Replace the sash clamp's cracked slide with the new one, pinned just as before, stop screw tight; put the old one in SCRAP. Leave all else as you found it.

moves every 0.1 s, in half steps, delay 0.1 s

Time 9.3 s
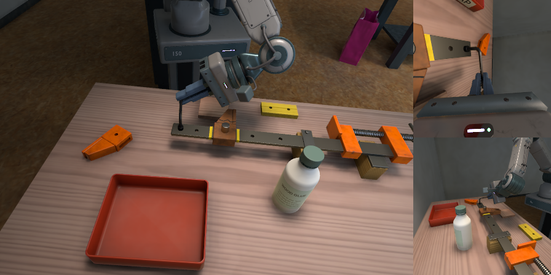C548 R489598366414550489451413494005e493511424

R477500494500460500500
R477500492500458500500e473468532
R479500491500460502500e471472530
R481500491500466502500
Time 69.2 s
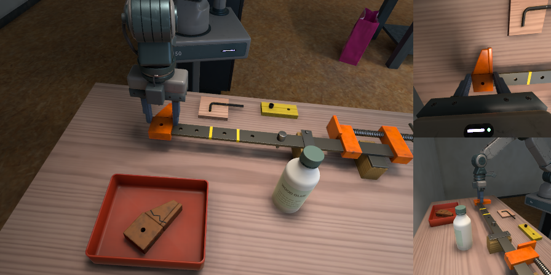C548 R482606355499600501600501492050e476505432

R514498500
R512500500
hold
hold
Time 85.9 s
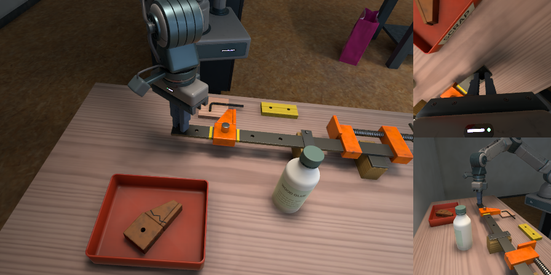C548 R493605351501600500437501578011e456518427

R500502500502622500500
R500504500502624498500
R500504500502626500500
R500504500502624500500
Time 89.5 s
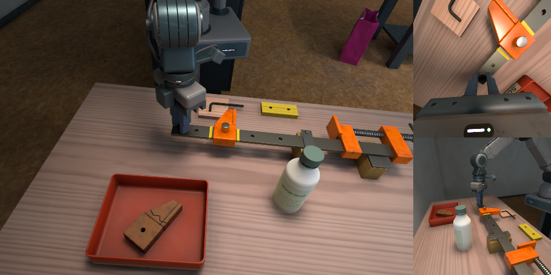C548 R492605351500600500580500440019e480507428

R500500500500374500500e460514498
R500500498500374500500
R498500498500376500500
R500500500498376500500
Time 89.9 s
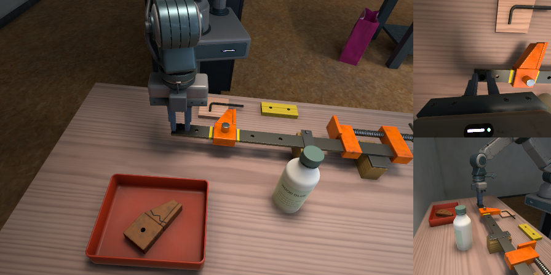C548 R492605351501600500599499514019e474509428

R502500500498376500500e462516498
R500498500498376500500
R500500500500376502500
R502500500500376502500
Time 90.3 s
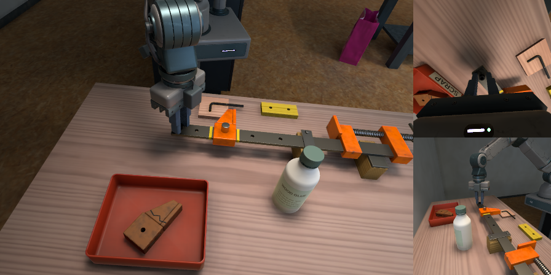C548 R492605351500600500541500591019e465513428

R502500500498376500500e462524494
R500500500498376500500
R500500502498376500500
R502500500500376500500
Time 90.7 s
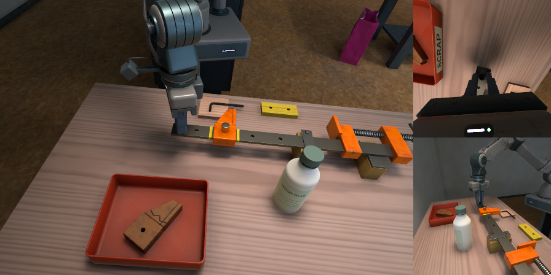C548 R493605351501600500455501589019e458518427

R500500500500384502500e469528493
R500500500500426500500
R500500500500470500500
R500500500
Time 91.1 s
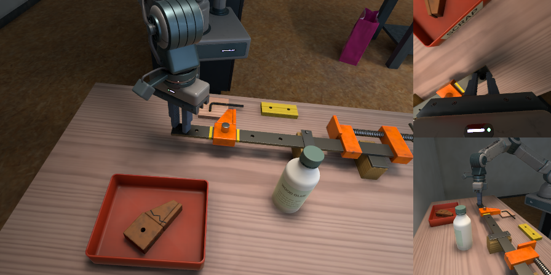C548 R493605351501600500415501552019e453521426

hold
R500500500498502500489
R500500500
hold
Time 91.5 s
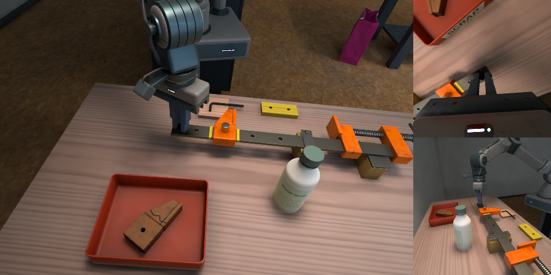C548 R493605351500600499414501552012e453521426

hold
R500500500500508500497
R500500500500550500497
R500500500502594498497
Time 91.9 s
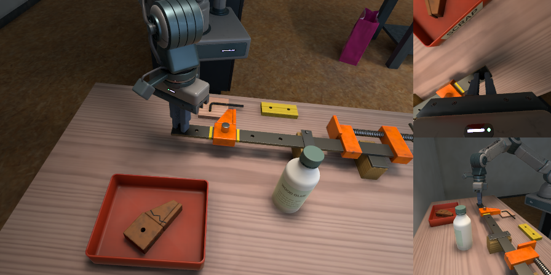C548 R493605351500600499422501563012e454520426

R500500500502618498497
R500500500502624500505e532478503
R500500500502626500500
R500500500502624500500
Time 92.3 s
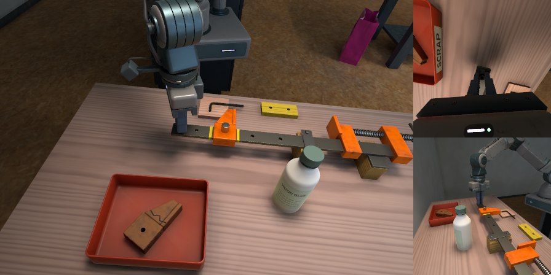C548 R493605351501600500498500600012e461515427

R500500500502624500500
R500500502502624500500
R498502502502624500500e532484503
R498502502502624500500
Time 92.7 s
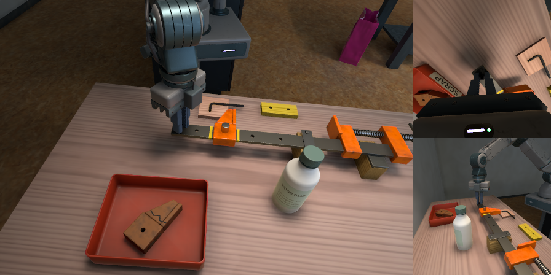C548 R493605350500600500577500564012e469511428

R500502502502624500500
R499502504502626500500
R499502504502626498500
R499502504502624498500e528492502
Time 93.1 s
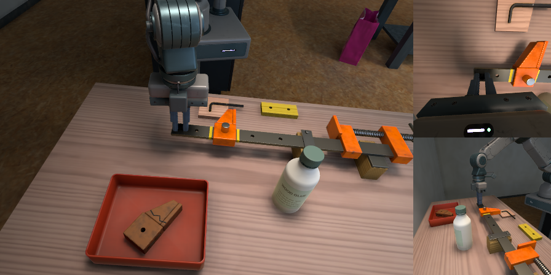C548 R492605350500600500600500491012e475509428

R499502504502624500500
R501502504502624500500
R501502504502624500500
R501500504502624498500
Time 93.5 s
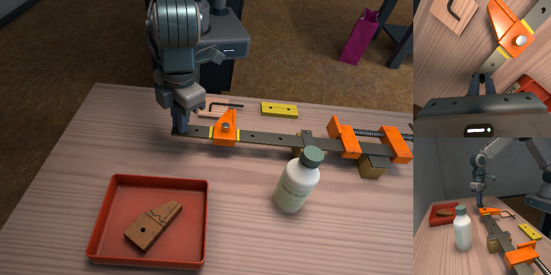C548 R492605350500600500545500411012e484507429

R501500504502624498500e530496501
R501500504502624500500
R502500502502624500500
R504500503502624500500
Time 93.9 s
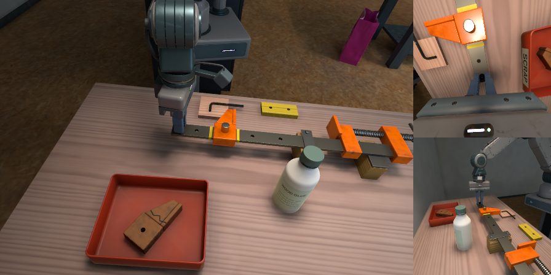C548 R492605351500600500469500405012e489506429

R504500503502624500500
R504500503500616500510e526500500
R502500502500574498508
R500500500500530498500
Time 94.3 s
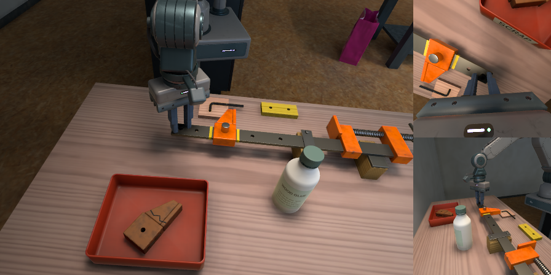C548 R493605351501600500407501462020e496506429

R498502500
R500502500500492500500
R500500502500448502500
R498500500500404502500
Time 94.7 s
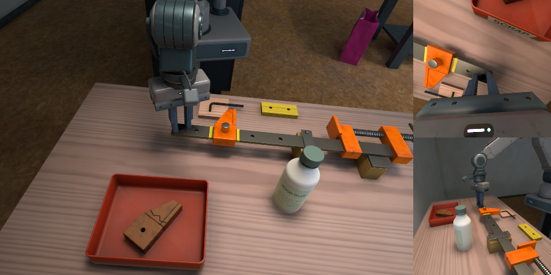C548 R493606351500600500412501452020e496506429

R500500500500380500500
R500500500500376500500
R498500500500376500500
R498500500500376500500
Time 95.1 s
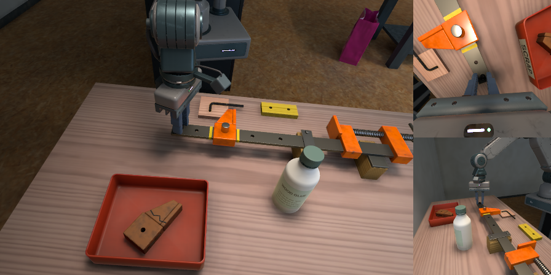C548 R492605351500600500480500402020e489506429

R498500500500376500500e460504500
R500498500500374500500
R500500500500376500500
R500500500500376500500
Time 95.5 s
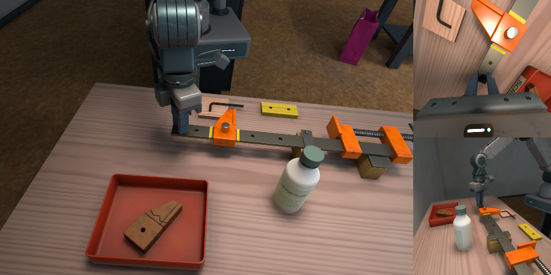C548 R492605351500600500565500424020e482507428

R500500500500376500500
R500500500500376500500e458512497
R500500500500376500500
R498500498498376500500
